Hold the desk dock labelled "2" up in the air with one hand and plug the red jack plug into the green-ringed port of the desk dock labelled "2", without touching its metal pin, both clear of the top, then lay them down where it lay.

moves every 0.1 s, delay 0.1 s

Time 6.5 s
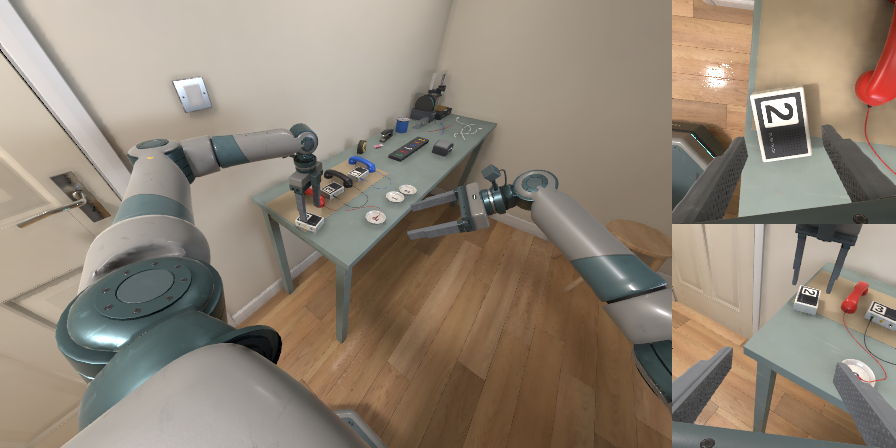C542 R551604368420553529533499594110e616582266 L476629408500600500546500589081e402559365

R489517510503510509500
R494514505502506505500
hold
hold
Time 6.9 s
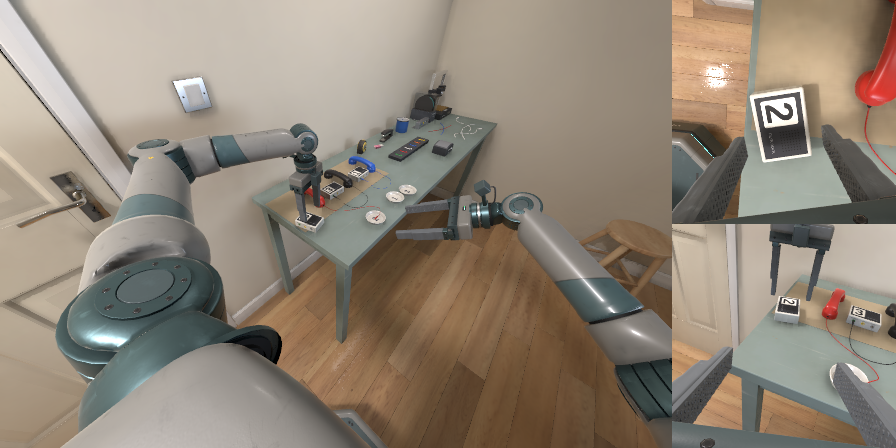C542 R547609372419544539544500590110e614592262 L476629408500600500546500589081e402559365

R500500499
hold
hold
L499508499
R500499498 L498517498
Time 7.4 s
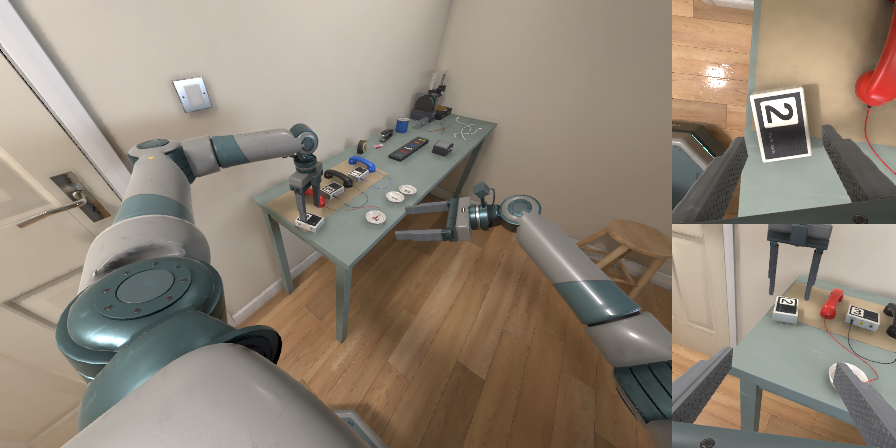C542 R547609372419544540544500590110e614593262 L476629408500600500546500589081e402559365

L498524498
L499526498
L500524499
L500521498
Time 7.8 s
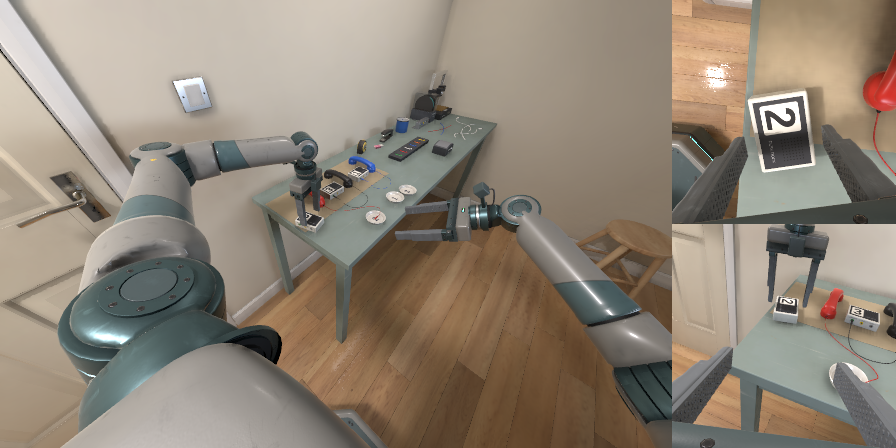C542 R547609372419544540544500590110e614593262 L476636408500600500546500589081e402561365

L500513499
L500506499500500500500
hold
L500500499500500500460
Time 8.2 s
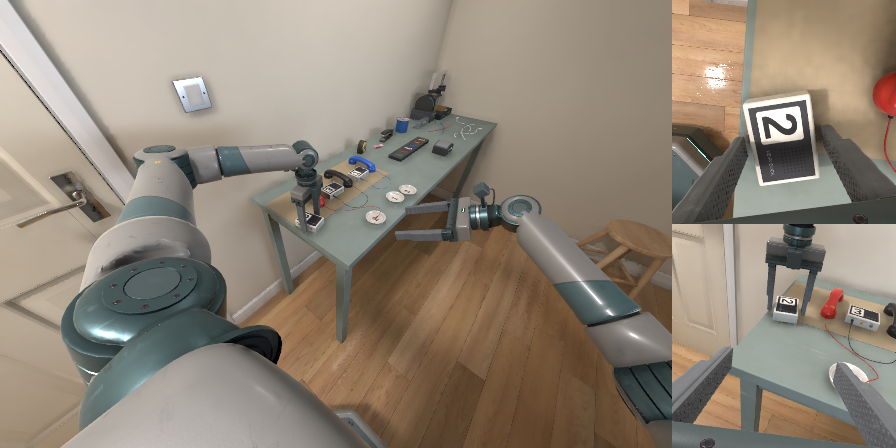C542 R547610372419544540544500590110e614593262 L476641408500600500546500589081e403562365

L500499498500500500460
L500499498500500500460
L500499499500500500490
L500497499500500500490
L500487499500500500490
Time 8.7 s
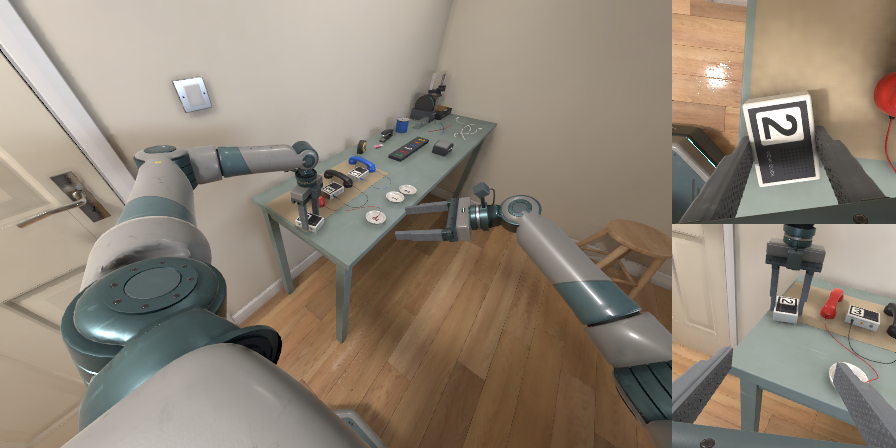C542 R547610372419544540544500590110e614593262 L476642408500600500546500589065e403562365

L501475499
L501461498
L503454497500502500500
L509458494500509500500
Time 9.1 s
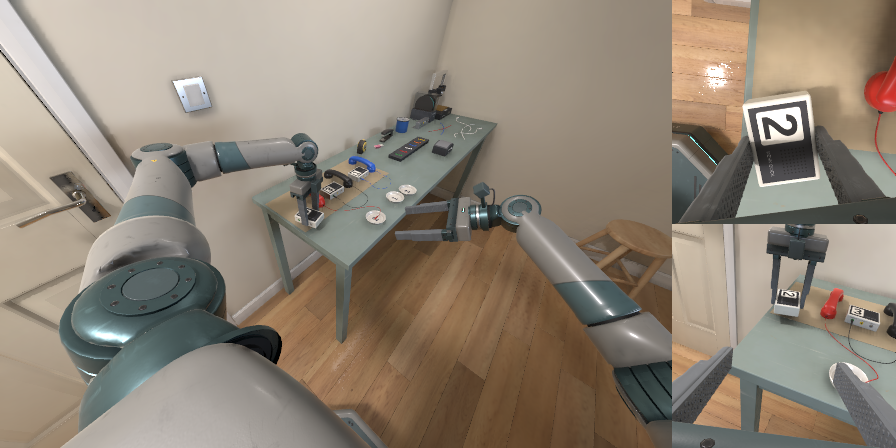C542 R547610372419544540544500590110e614593262 L476634407500600500546500589065e402561364

L515468491500515500500
L521482488500520500500
L524491486500523500500
L525495486500524500500e518499510
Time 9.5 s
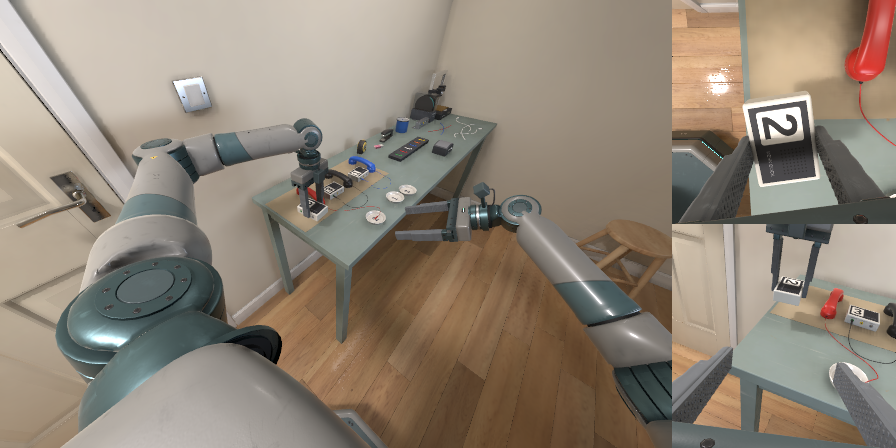C542 R547610372419544540544500590110e614593262 L481625405500600500560500580065e404559366

L525497486500524500500
L526497486500524500500
L526498485500524500500
L525498485500524500500
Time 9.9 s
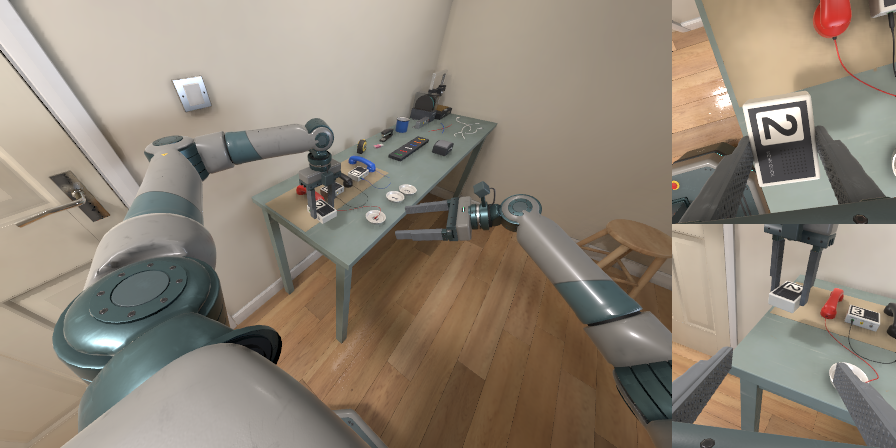C542 R547609372419544540544500590110e614593262 L489624401500600500579500561065e409558368

L525499486500524500500
L525498486500525500500
L525498486500525500500
L525498486500524500500
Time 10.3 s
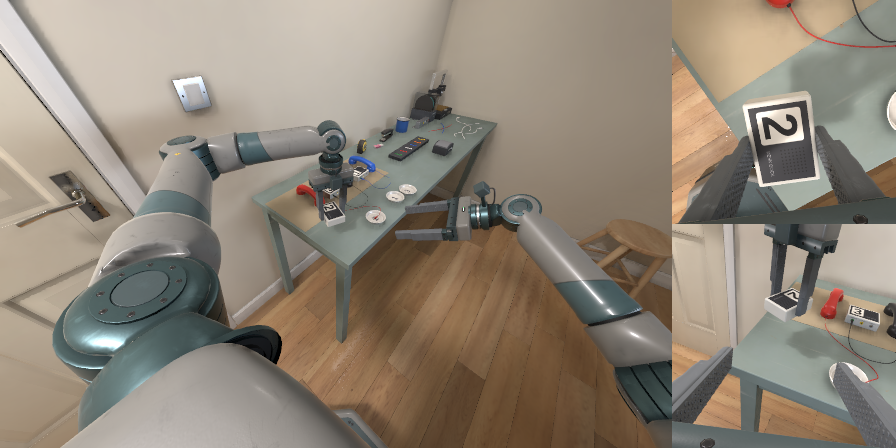C542 R547609372419544540544500590110e614593262 L497624397500600500593500537065e415559371

L525498486500524500500
L525498486500524500500
L526498485500524499500
L525498485500524499500
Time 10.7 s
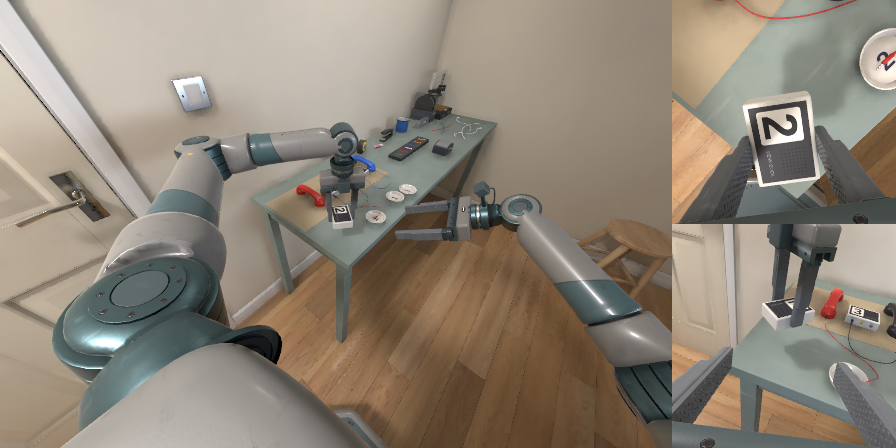C542 R547609372419544540544500590110e614593262 L505624392500600500599500511065e421561373

R499499499 L526498485500524500500
R493503502 L525498486500524500500
R485507506 L525498486500524500500
R478511510 L524499487500524500500e524500506
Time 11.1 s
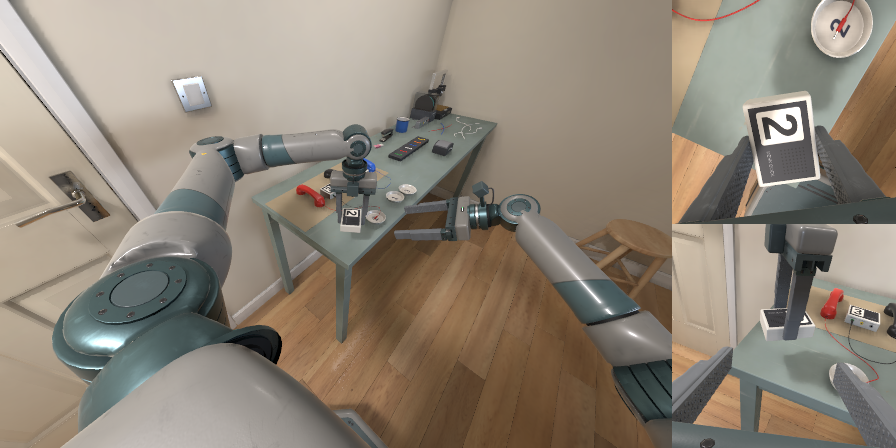C542 R546610373419544540544500590110e614593262 L513624388500600500599500484065e428562375

R475512512 L523499487500523500500
R476512512 L520498489501519500500
R478511510 L515498490501515500500
R485507506 L510498493
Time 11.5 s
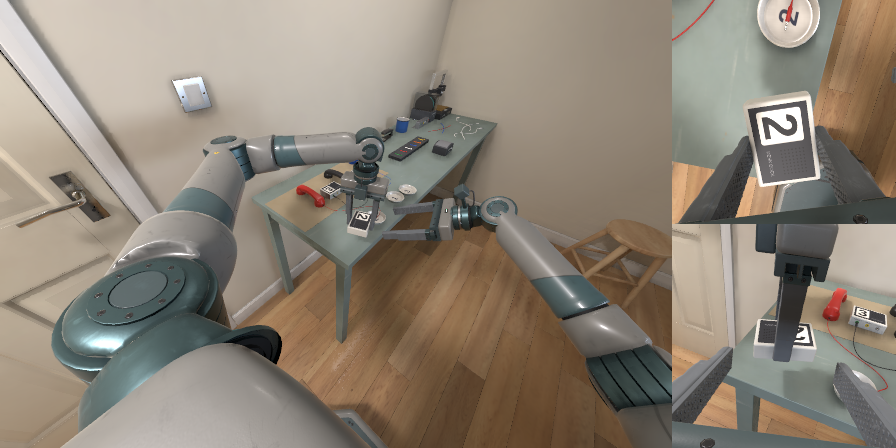C542 R539614377419544539544500590110e608595266 L520624384500600500592500461065e435562377

hold
hold
R499499499
hold
hold
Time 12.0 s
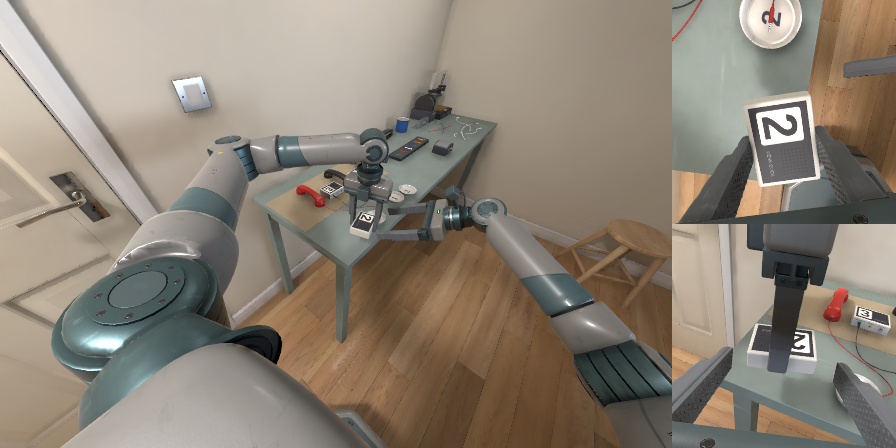C542 R536616378419544540544500590110e605596268 L522624383500600500590500456065e437562377

hold
hold
R500497497
hold
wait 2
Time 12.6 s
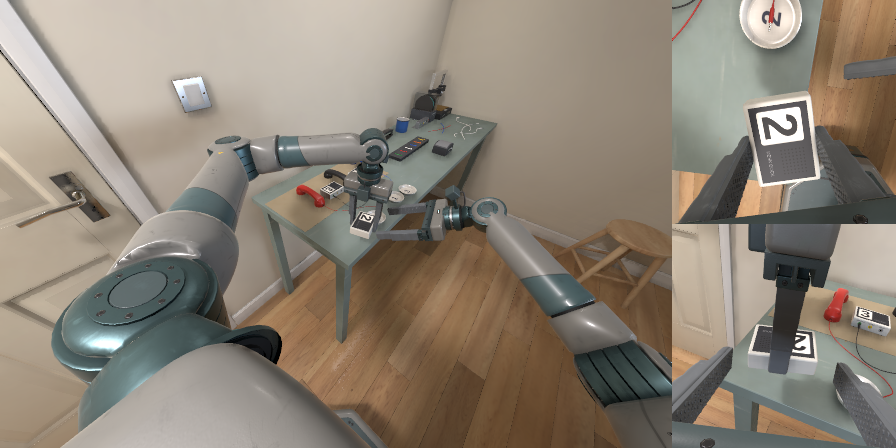C542 R536615378419544540544500590110e605596268 L522624383500600500590500456065e437562377

hold
R493502502501500500500
R487506505502500500500
R479510509
R476512510
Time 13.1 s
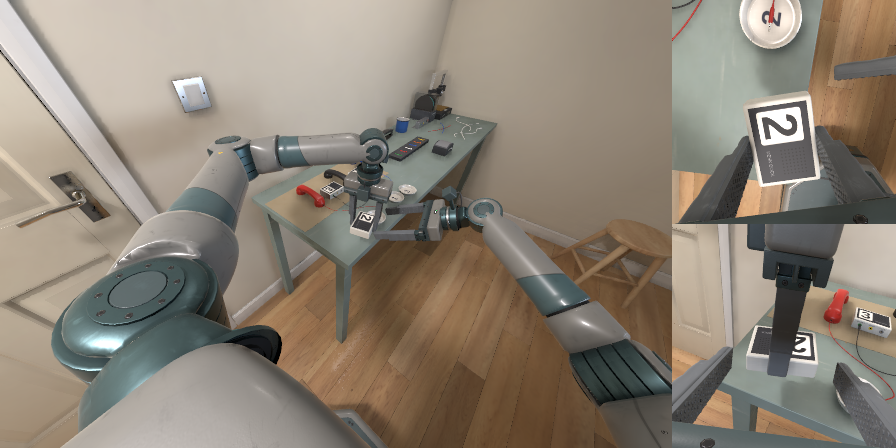C542 R533617379419543540544499590110e604596268 L521624383500600500590500456065e437562377

R475512510
R476512510501500500500 L500498499
R478511509
R481509508e482499511
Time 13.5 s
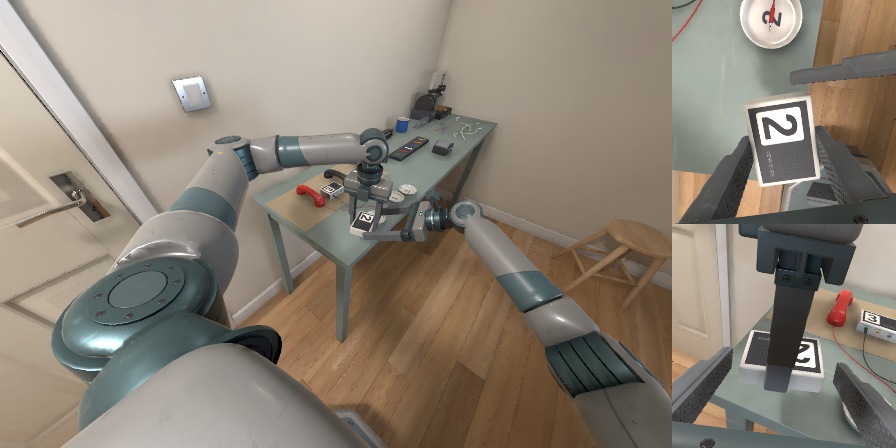C542 R526621383419543540544498590110e598598272 L522624383500600500590500456065e437562377

R487505505
hold
hold
R500499498500500499460 L500498498500501500500
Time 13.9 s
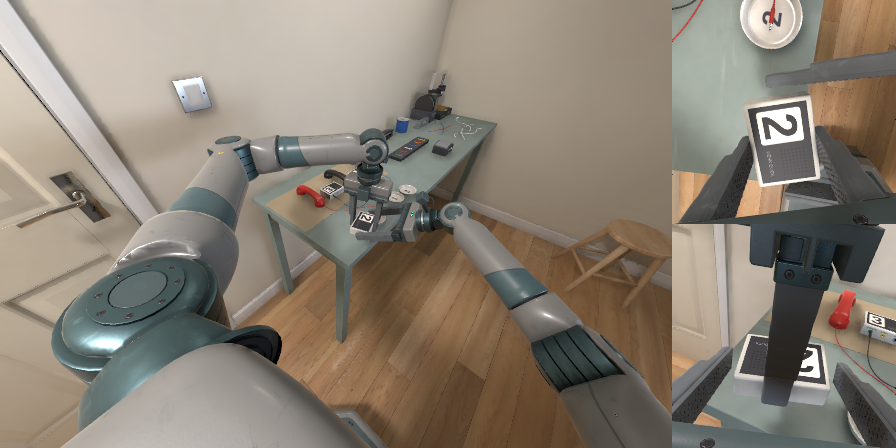C542 R522623385419543540544498590110e594598274 L522625383500600500590500456065e437562377

R500499498500500500460
R500499498500500500460
R501499499500500500490
R501499499500500500490 L500499498500500500516
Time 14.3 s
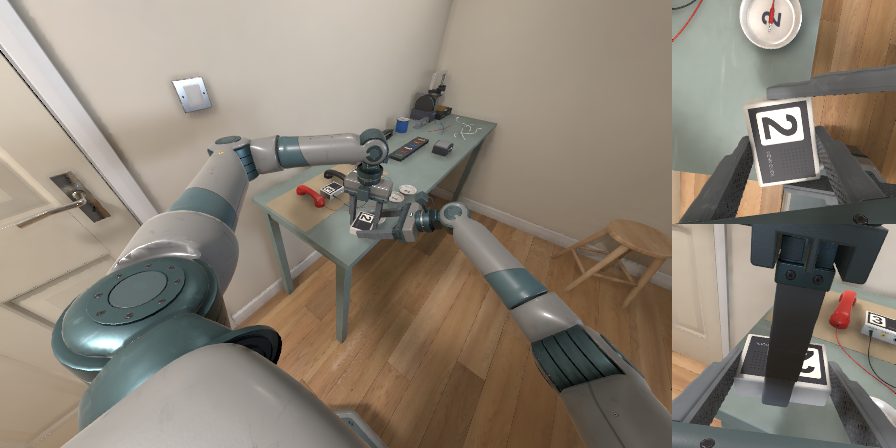C542 R521623385419543540544498590089e594598274 L522625383500600500590500455065e437562377

R501499499500500500490
hold
hold
L500497499
L500487499
